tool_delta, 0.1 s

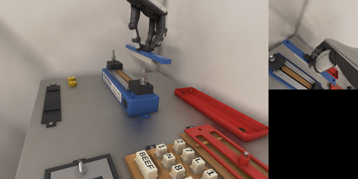R 40 85 655, 0 100 0, 87 0 49, 16, tips 22 46 176, 29 85 179, 5 82 177, -18 79 173, -39 81 156. Base. Camera 266, 2 38 93, 100 -5 0

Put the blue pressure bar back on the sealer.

R503458497500500501485t502529490i500481493m501493497r500496498l500500500 B500500500
